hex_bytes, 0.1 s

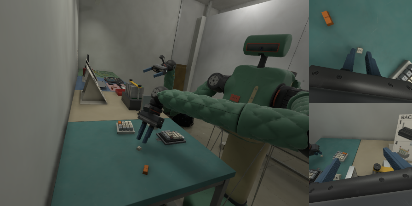R -19 95 1053, -73 35 -59, -66 -12 74, 110. L -4 339 572, -27 91 -32, -76 0 65, 26. Base. Camera 391, 4 28 96, 99 -15 0

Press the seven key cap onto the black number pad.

80080080080080080000081080685B800800800C37800800800
